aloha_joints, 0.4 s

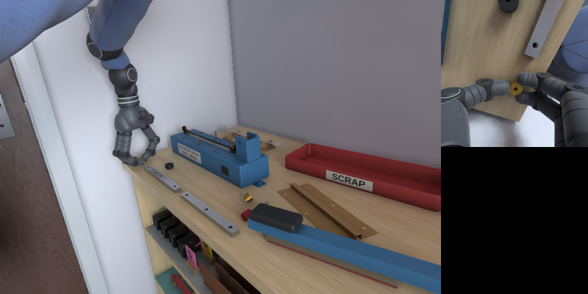R joints 121 -6 -111 106 -58 23 8, 566 250 7, 0 -1 -100, -97 -26 0, 7, tips 0 -18 158, 15 12 160, -15 12 160. Torso joints 455. Camera 263 -569 339, 56 75 -35, 77 -62 -10
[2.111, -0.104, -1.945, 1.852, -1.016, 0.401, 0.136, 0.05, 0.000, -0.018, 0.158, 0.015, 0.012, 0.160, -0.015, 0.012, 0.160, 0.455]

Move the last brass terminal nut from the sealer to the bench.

[2.105, -0.106, -1.947, 1.852, -1.014, 0.394, 0.136, 0.07, 0.000, -0.020, 0.159, 0.015, 0.015, 0.160, -0.015, 0.015, 0.160, 0.456]
